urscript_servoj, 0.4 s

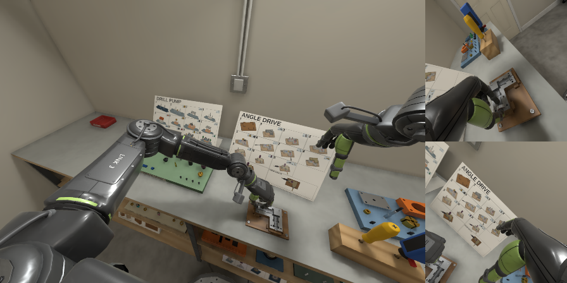R joints 92 52 -64 121 -110 98 -117, 457 -193 314, 0 0 -100, 100 0 0, 96, tips 15 -12 123, 21 106 124, 4 106 125, -13 107 122, -28 104 102. L joints 85 19 -110 95 94 -30 -15, 413 -69 47, -1 -4 -100, -7 100 -4, 5, tips 15 -32 124, 16 -61 125, 7 -43 73, -10 -41 66, -21 -40 59. Torso joints 461. Base. Head 18 40. Camera 105 24 599, 73 23 -64, 30 -95 0
servoj([1.6028, 0.9046, -1.1235, 2.1093, -1.9146, 1.7072, -2.0444]) # right
rq_move(0) # right
set_thumb([0.015, -0.012, 0.123]) # right
set_index([0.021, 0.106, 0.124]) # right
set_middle([0.004, 0.106, 0.125]) # right
set_ring([-0.013, 0.107, 0.122]) # right
set_little([-0.028, 0.104, 0.102]) # right
servoj([1.4919, 0.3383, -1.9265, 1.6647, 1.6441, -0.5298, -0.2684]) # left
rq_move(241) # left
set_thumb([0.015, -0.032, 0.124]) # left
set_index([0.016, -0.061, 0.125]) # left
set_middle([0.007, -0.043, 0.073]) # left
set_ring([-0.010, -0.041, 0.066]) # left
set_little([-0.021, -0.040, 0.059]) # left
set_torso([0.461])
set_base([0.000, 0.000, 0.0000])
set_head([0.3087, 0.6966])

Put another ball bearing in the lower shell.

servoj([1.5933, 0.9072, -1.1286, 2.1168, -1.9241, 1.7002, -2.0393]) # right
servoj([1.5625, 0.5020, -1.9613, 1.8038, 1.5820, -0.5116, -0.1531]) # left
rq_move(232) # left
set_thumb([0.015, -0.029, 0.124]) # left
set_index([0.015, -0.063, 0.125]) # left
set_ring([-0.010, -0.041, 0.065]) # left
set_little([-0.021, -0.039, 0.060]) # left
set_torso([0.465])
set_base([0.000, 0.000, 0.0001])
